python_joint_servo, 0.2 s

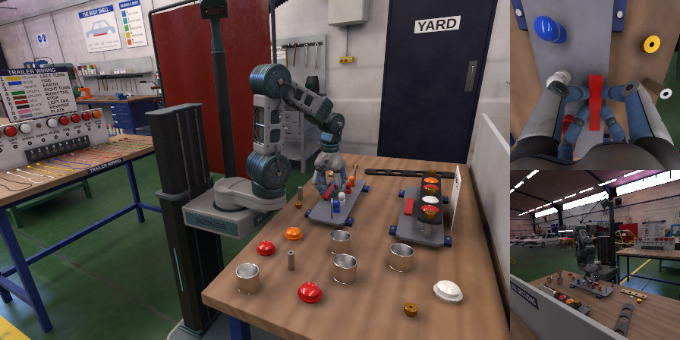R joints 9 -68 -3 133 0 49 -76, 358 203 44, 0 0 -100, -71 70 0, 29, tips 0 -24 156, 25 0 157, 0 24 157, -25 0 156. Torso joints 540. Base. Camera 642 -802 524, -48 80 -35, 87 49 -7
arm.servo_j([0.151, -1.189, -0.047, 2.325, -0.002, 0.864, -1.328])
arm.gripper.move(0.029)
arm.move_thumb(0.000, -0.024, 0.156)
arm.move_index(0.025, 0.000, 0.157)
arm.move_middle(0.000, 0.024, 0.157)
arm.move_ring(-0.025, 0.000, 0.156)
torso.move(0.540)
base.move(0.000, 0.000, 0.000)

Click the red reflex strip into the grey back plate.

arm.servo_j([0.151, -1.188, -0.031, 2.336, -0.001, 0.837, -1.328])
arm.gripper.move(0.014)
arm.move_thumb(0.000, -0.006, 0.148)
arm.move_index(-0.002, 0.000, 0.142)
arm.move_middle(0.000, -0.004, 0.141)
arm.move_ring(0.001, 0.000, 0.142)
